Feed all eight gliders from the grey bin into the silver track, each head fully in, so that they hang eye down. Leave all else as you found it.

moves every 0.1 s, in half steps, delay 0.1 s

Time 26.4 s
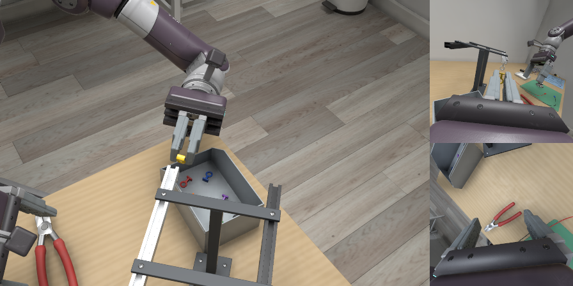C549 R447637319532591526496529404094e386540336 L494622351486476404401496516013e444606428

L491484469458496502500
L491494483482498501500
hold
hold
hold
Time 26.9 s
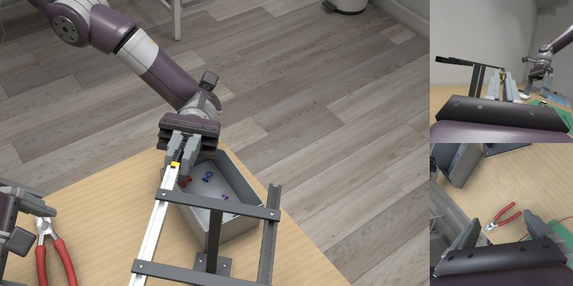C549 R447637319532591527496529404094e386540336 L493620347487458410401498515013e444614424

hold
hold
L498498500
hold
L496498501
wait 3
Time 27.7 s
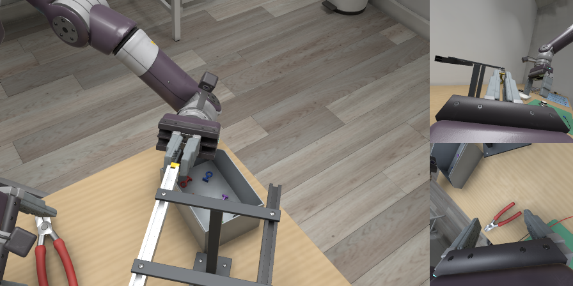C549 R447637319532591527496529404094e386540336 L493620346487458410401498515013e444614423

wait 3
L498496498500492500500
L497496496500486500500
L495496497
hold
L498498500
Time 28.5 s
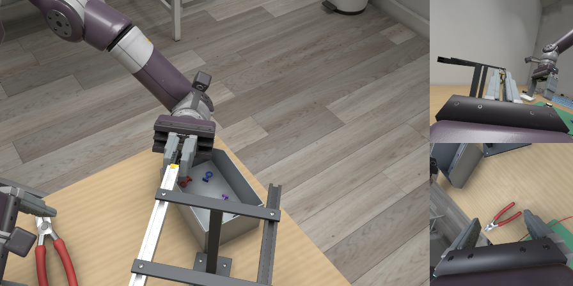C549 R447637319532591527496529404094e386540336 L493620346493458409400498509013e442611423

hold
L498498500
hold
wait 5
L498498500
L498498498
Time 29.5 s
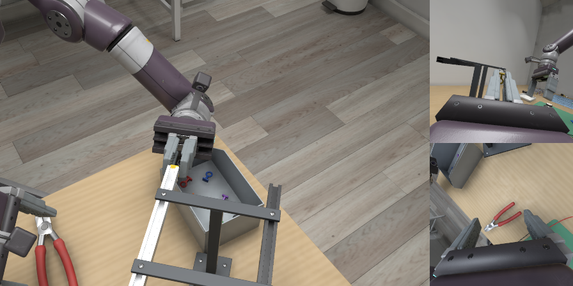C549 R447637319532591527496529404094e386540336 L493620345493458409400498509013e442611423

L497498496
L497498494
L495498495
L495496495
hold
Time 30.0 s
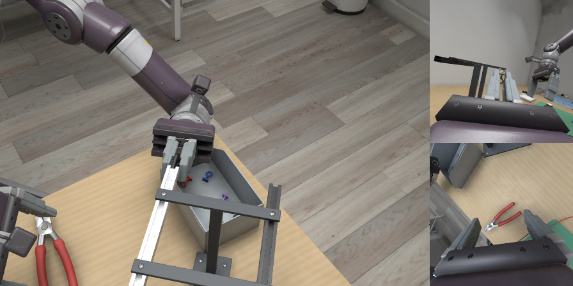C549 R447637319532591527496529404094e386540336 L492620344493458409400498509013e442611422

hold
L498496500500500498510
L498496500500498498505
L499500504502500500500
L503508520510502497500
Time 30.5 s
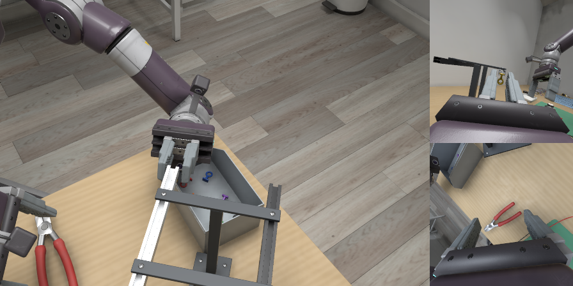C549 R447637319532591527496529404094e386540336 L492620343493459409400499509018e442611422

L507520535523506491500
L512538543546510483500
L515556546569514476500
L517566546584514478500
L517566544592510480500
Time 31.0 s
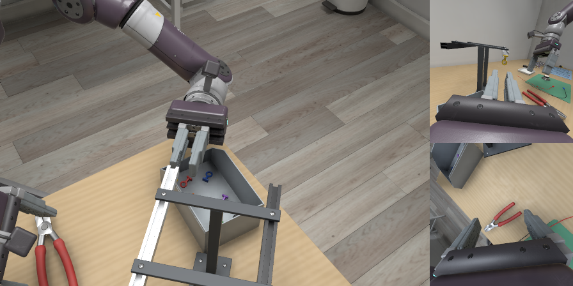C549 R447637319532591527496529404094e386540336 L496632354481507402402507519018e447602430

L516566540594506482500
L514566538595504484500
L513570536595502484500
L515570536592502482500
L515564532576502483500
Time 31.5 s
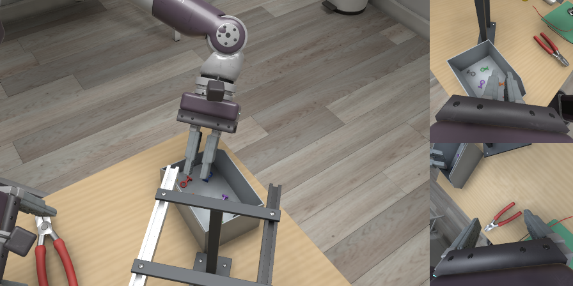C549 R447637319532591526496529404094e386540336 L501651364485580442404502526018e447592423

L510554529556500484500
L505538519533500489500
L499518508513500494500
hold
L496500503502500500500
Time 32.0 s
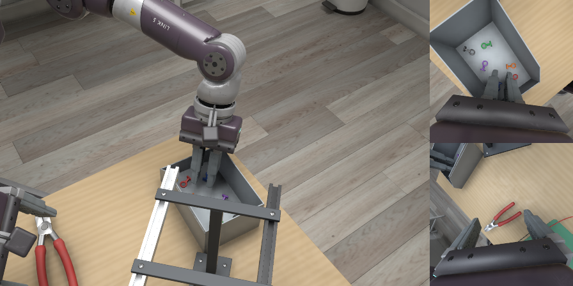C549 R447637319532591527496529404094e386540336 L503659368493594466404502527018e446595418

hold
hold
L499504508
L500510516
L500512514
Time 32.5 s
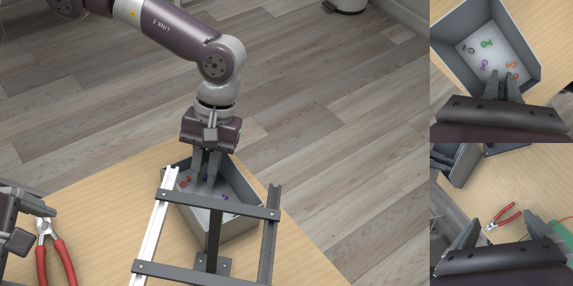C549 R447637319532591527496529404094e386540336 L504661369493594467404502527018e447595418

L499512506
L498510502
L498506500
hold
L498500502
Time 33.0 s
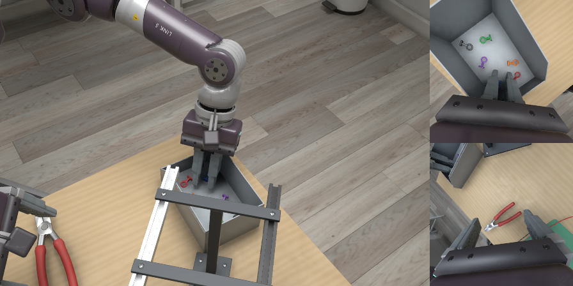C549 R447637319532591527496529404094e386540336 L504664370492594467404502527018e447597419

L498498502500500500492
hold
L496498503500500498497
hold
hold
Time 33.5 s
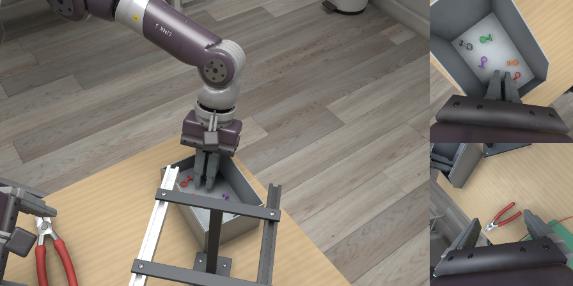C549 R447637319532591527496529404094e386540336 L504664370493594467404502527011e447597419

hold
L499488494500492500500
L498480486500482500500
L500484486502460500500
L500492488502442500500
L502498488498440500500
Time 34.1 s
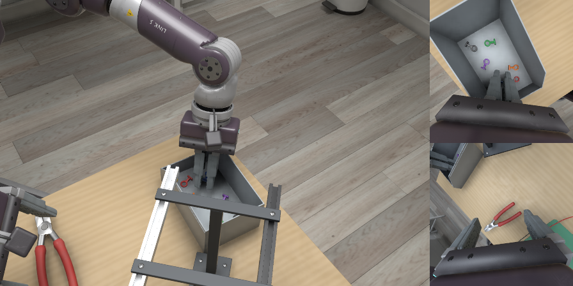C549 R447637319532591527496529404094e386540336 L504661368498594467401502511011e445592418

L503502492498450500500
L503506495500470500500
L502506498500490498500
L500506500
L498504500500500500507
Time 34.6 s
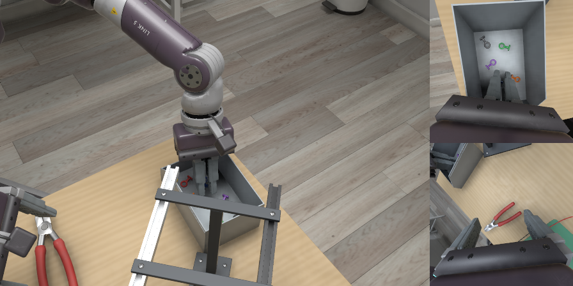C549 R447637319532591527496529404094e386540336 L505662365510594467403502475011e442588416

hold
L498500502
hold
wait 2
L496488503496506499500
L493480505492514499500
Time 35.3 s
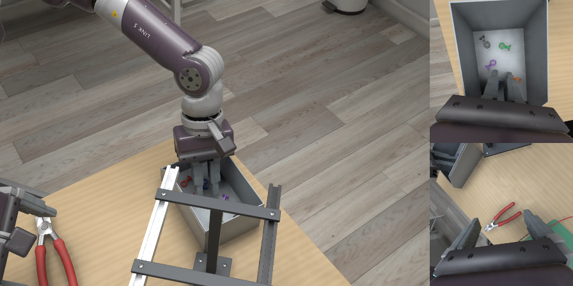C549 R447637319532591527496529404094e386540336 L505663365510594467403502476018e442588417

L491480509490520499500
L492484511488522498500
L496494511492516497500
L497500507496508499500
hold
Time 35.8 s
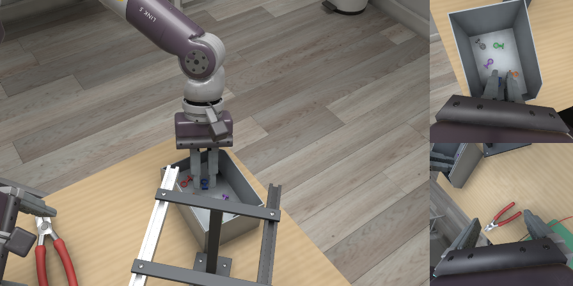C549 R447637319532591527496529404094e386540336 L504660367506591458400502491018e442585420

L498498502
hold
hold
L501504510
L503510518
L502512514
